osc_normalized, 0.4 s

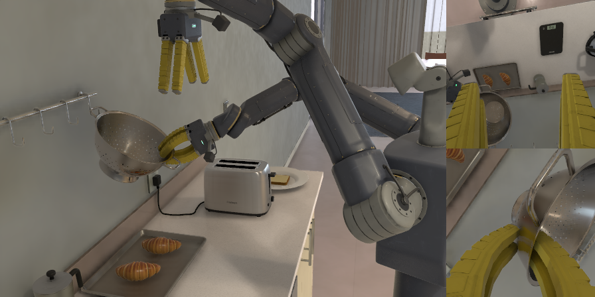R 680 305 383, 61 69 -39, -4 52 86, 3. L 388 452 631, 0 0 -100, -39 92 0, 110. Camera -306 1067 780, 66 -69 -30, -73 -68 -4

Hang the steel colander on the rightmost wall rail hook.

[0.095, 0.050, -0.178, 0.081, -0.161, -0.008, 1.00, 0.000, 0.000, 0.000, 0.000, 0.000, 0.000, -1.00]
